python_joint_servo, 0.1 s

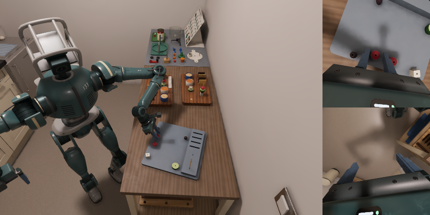R joints 145 87 -122 115 102 -109 29, 333 -417 233, 0 0 -100, 0 100 0, 110. L joints 81 61 -100 128 -133 88 109, 421 283 45, 40 29 -87, 58 -81 0, 36. Torso joints 393. Base. Camera 976 -233 1011, -51 50 -70, 70 72 0
right.servo_j([2.526, 1.520, -2.135, 2.008, 1.783, -1.904, 0.511])
right.gripper.move(0.110)
left.servo_j([1.417, 1.061, -1.750, 2.240, -2.330, 1.531, 1.895])
left.gripper.move(0.036)
torso.move(0.393)
base.move(0.000, 0.000, 0.000)

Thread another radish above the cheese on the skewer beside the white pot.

left.servo_j([1.388, 1.054, -1.762, 2.224, -2.362, 1.512, 1.906])
left.gripper.move(0.035)
